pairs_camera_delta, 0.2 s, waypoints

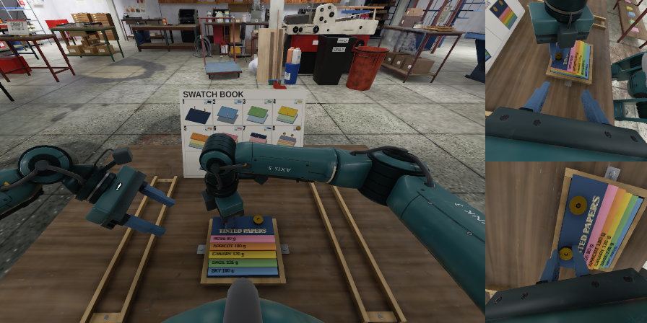R -41 146 480, 1 77 64, 44 58 -69, 24. L -172 117 410, 70 54 46, 0 64 -77, 62. Base. Head 0 39. Camera 478, 0 -77 -64

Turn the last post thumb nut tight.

R: position x=+0 y=-1 z=-1 rotation rx=+0.0 ry=+2.0 rz=+1.6 grip=-12 | L: position x=+0 y=+0 z=+0 | base forward=+0 left=+0 turn_left=+0.0
